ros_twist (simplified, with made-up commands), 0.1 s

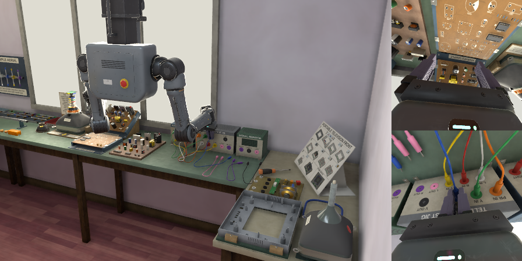R 518 -283 109, 39 -1 -92, 3 100 0, 12. L 337 439 184, 39 -1 -92, 2 100 0, 94. Base. Camera -1500 -1005 887, 87 36 -33, 38 -92 0

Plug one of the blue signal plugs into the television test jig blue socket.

right_twist: {linear: {x: -0.002, y: 0.000, z: -0.005}, angular: {x: 0.00, y: 0.00, z: 0.00}}
right_gripper: {position: 0.027}
left_twist: {linear: {x: 0.000, y: 0.000, z: 0.000}, angular: {x: 0.00, y: 0.00, z: 0.00}}
left_gripper: {position: 0.094}
cmd_vel: {linear: {x: -0.004, y: 0.000}, angular: {z: 0.00}}
